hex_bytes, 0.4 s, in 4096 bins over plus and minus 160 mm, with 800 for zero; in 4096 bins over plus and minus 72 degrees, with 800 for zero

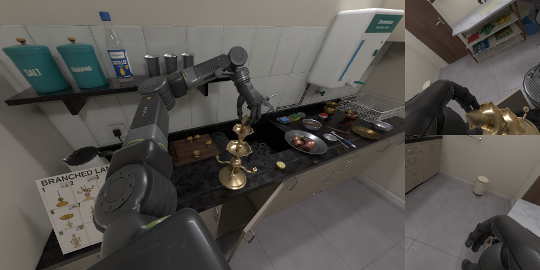R 486 445 -642, -9 94 32, 96 0 29, 19, tips 15 30 124, 23 64 125, 7 64 125, -10 40 66, -22 39 59. L 168 283 462, -2 100 0, -62 -1 78, 26, tips 13 -27 124, 25 -68 126, 7 -68 126, -10 -43 56, -22 -42 51. Base. Head 57 38. Camera 666, 0 61 79, 100 0 0

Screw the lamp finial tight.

8047FA7FE800800800CC880080080080080080080080080080080080080080080081180780A80380C395BA58008008007F57FD7F4800800800800800800800800800800800800800800
